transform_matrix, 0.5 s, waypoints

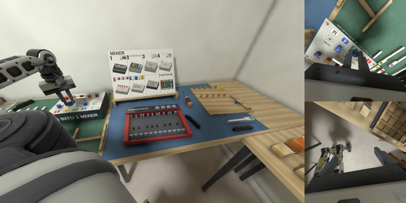R 292 -407 247, 0 0 -100, 0 -100 0, 110. L 148 633 145, 0 -1 -100, -99 16 0, 18. Base. Head 40 37. Camera 106 56 455, 61 51 -61, 64 -77 0
right matrix: 1.000 0.000 0.000 0.292 0.000 -1.000 0.001 -0.407 0.000 -0.001 -1.000 0.247; gripper: 0.110
left matrix: -0.161 -0.987 -0.002 0.148 -0.987 0.161 -0.008 0.633 0.008 0.001 -1.000 0.145; gripper: 0.018
base: 0.000 0.000 0.000
head: 0.699 0.650

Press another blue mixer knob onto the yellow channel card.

right matrix: 1.000 0.000 0.000 0.292 0.000 -1.000 0.000 -0.407 0.000 0.000 -1.000 0.247
left matrix: -0.162 -0.987 -0.003 0.138 -0.987 0.162 0.002 0.694 -0.002 0.003 -1.000 0.144; gripper: 0.000
